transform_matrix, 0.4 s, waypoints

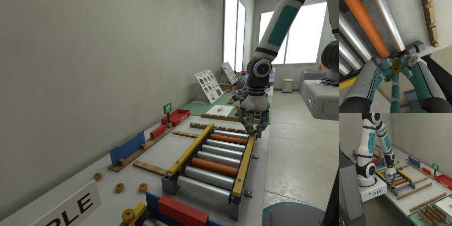R 337 133 105, 0 0 -100, -98 -18 0, 25, tips 0 -19 147, 20 -7 147, 12 17 147, -12 17 147, -19 -6 147. Base. Camera 294 873 421, 50 -81 -31, -86 -50 -8
matrix: 0.178 -0.984 0.001 0.337 -0.984 -0.178 -0.002 0.133 0.002 -0.001 -1.000 0.105; gripper: 0.025; thumb: 0.000 -0.019 0.147; index: 0.020 -0.007 0.147; middle: 0.012 0.017 0.147; ring: -0.012 0.017 0.147; little: -0.019 -0.006 0.147
base: 0.000 0.000 0.000

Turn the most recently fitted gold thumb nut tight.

matrix: -0.496 -0.868 -0.001 0.337 -0.868 0.496 -0.004 0.132 0.004 -0.001 -1.000 0.106; gripper: 0.007; thumb: 0.000 -0.007 0.141; index: 0.003 -0.001 0.138; middle: 0.001 0.002 0.138; ring: -0.002 0.003 0.138; little: -0.002 -0.001 0.138
